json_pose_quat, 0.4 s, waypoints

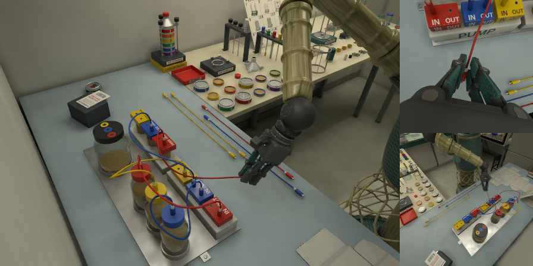R 707 42 94, 45 4 -89, 2 -100 -3, 11. Camera 929 621 737, -10 -77 -63, -99 12 1
{"arm": {"position": [0.707, 0.042, 0.094], "rotation": [0.018, -0.972, -0.007, -0.233], "gripper": 0.011}}

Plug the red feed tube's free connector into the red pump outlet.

{"arm": {"position": [0.734, 0.060, 0.141], "rotation": [0.038, -0.895, -0.039, -0.443], "gripper": 0.000}}
